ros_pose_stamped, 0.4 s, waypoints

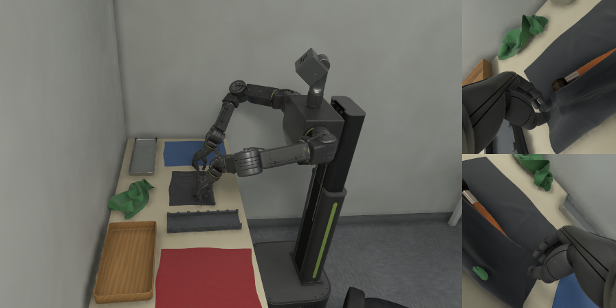R 503 -207 42, -13 0 -99, 99 0 -13, 14, tips 12 26 105, 17 52 105, 4 53 105, -10 53 102, -23 55 92. L 508 15 43, -12 0 -99, -99 0 12, 14, tips 12 -26 104, 17 -52 105, 3 -53 105, -10 -53 102, -24 -55 92. Base. Camera 636 1297 1069, -16 -84 -52, -99 14 7
right_pose: {position: {x: 0.5032, y: -0.2071, z: 0.0421}, orientation: {x: -0.706, y: -0.705, z: 0.045, w: 0.044}}
right_gripper: {position: 0.0136}
right_thumb: {thumb_x: 0.0123, thumb_y: 0.0262, thumb_z: 0.1045}
right_index: {index_x: 0.0172, index_y: 0.0520, index_z: 0.1050}
right_middle: {middle_x: 0.0035, middle_y: 0.0528, middle_z: 0.1052}
right_ring: {ring_x: -0.0100, ring_y: 0.0534, ring_z: 0.1017}
right_little: {little_x: -0.0231, little_y: 0.0548, little_z: 0.0918}
left_pose: {position: {x: 0.5076, y: 0.0154, z: 0.0425}, orientation: {x: 0.705, y: -0.706, z: -0.042, w: 0.045}}
left_gripper: {position: 0.0135}
left_thumb: {thumb_x: 0.0123, thumb_y: -0.0264, thumb_z: 0.1043}
left_index: {index_x: 0.0174, index_y: -0.0523, index_z: 0.1051}
left_middle: {middle_x: 0.0034, middle_y: -0.0528, middle_z: 0.1053}
left_ring: {ring_x: -0.0103, ring_y: -0.0535, ring_z: 0.1024}
left_little: {little_x: -0.0236, little_y: -0.0550, little_z: 0.0918}
base: {forward: 0.0000, left: 0.0000, turn_left: 0.000}

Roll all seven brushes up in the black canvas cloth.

right_pose: {position: {x: 0.4952, y: -0.2068, z: 0.0391}, orientation: {x: -0.707, y: -0.707, z: -0.005, w: -0.006}}
right_gripper: {position: 0.0135}
right_thumb: {thumb_x: 0.0131, thumb_y: 0.0256, thumb_z: 0.1037}
right_index: {index_x: 0.0172, index_y: 0.0522, index_z: 0.1051}
right_middle: {middle_x: 0.0038, middle_y: 0.0525, middle_z: 0.1054}
right_ring: {ring_x: -0.0101, ring_y: 0.0529, ring_z: 0.1017}
right_little: {little_x: -0.0229, little_y: 0.0543, little_z: 0.0918}
left_pose: {position: {x: 0.4998, y: 0.0158, z: 0.0388}, orientation: {x: 0.707, y: -0.707, z: 0.005, w: -0.007}}
left_gripper: {position: 0.0133}
left_thumb: {thumb_x: 0.0124, thumb_y: -0.0264, thumb_z: 0.1050}
left_index: {index_x: 0.0181, index_y: -0.0523, index_z: 0.1055}
left_middle: {middle_x: 0.0034, middle_y: -0.0525, middle_z: 0.1059}
left_ring: {ring_x: -0.0103, ring_y: -0.0526, ring_z: 0.1024}
left_little: {little_x: -0.0235, little_y: -0.0549, little_z: 0.0918}
base: {forward: 0.0000, left: -0.0007, turn_left: 0.000}
